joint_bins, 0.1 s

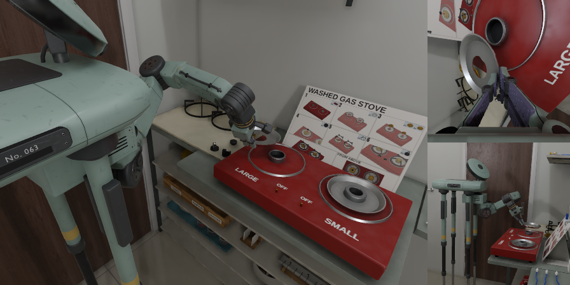R joints -28 115 69 129 -89 -101 162, 597 -221 998, 57 5 -82, -82 -8 -57, 4. Torso joints 602. Base. Camera -103 -522 1459, 71 46 -53, 55 -83 3

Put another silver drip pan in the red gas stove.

140 129 133 126 132 129 128 0 128 128 128 128
